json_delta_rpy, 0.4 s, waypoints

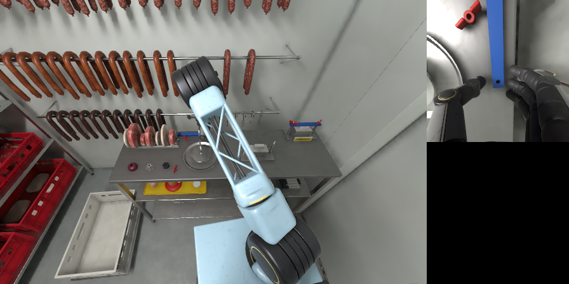R 819 126 28, 4 2 -100, 97 -24 3, 45, tips 0 -38 176, 30 30 178, 0 31 178, -30 30 178. Camera 17 191 856, 64 -11 -76, -16 -99 0

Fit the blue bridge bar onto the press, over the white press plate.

{"arm": {"position": {"x": 10.9, "y": 63.4, "z": 4.9}, "rotation": {"roll": -1.5, "pitch": 1.2, "yaw": 5.6}, "grip": 0.27, "thumb": {"thumb_x": 0.0, "thumb_y": 4.3, "thumb_z": -0.1}, "index": {"index_x": 0.0, "index_y": 0.4, "index_z": 0.1}, "middle": {"middle_x": 0.0, "middle_y": 0.2, "middle_z": 0.1}, "ring": {"ring_x": 0.0, "ring_y": 0.3, "ring_z": 0.0}}}
